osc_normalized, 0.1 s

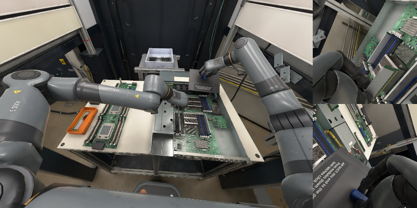R 728 -252 162, 43 5 -90, -1 100 5, 9, tips 17 33 123, 25 59 125, 6 59 123, -14 43 56. L 492 -80 114, 38 -10 -92, 4 99 -10, 0, tips 17 -40 123, 24 -54 125, 6 -54 124, -14 -43 56. Base. Camera 129 7 535, 67 6 -74, 8 -100 0

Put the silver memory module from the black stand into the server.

[0.000, 0.000, 0.000, 0.000, 0.000, 0.000, 1.00, 0.000, 0.000, 0.000, 0.000, 0.000, 0.000, 0.000, 0.000, 0.000, 0.000, 0.000, 0.000, -0.036, -0.143, 0.002, 0.000, 0.000, 0.000, 1.00, 0.000, 0.000, 0.000, 0.000, 0.000, 0.000, 0.000, 0.000, 0.000, 0.000, 0.000, 0.000, 0.000, 0.000, 0.000]
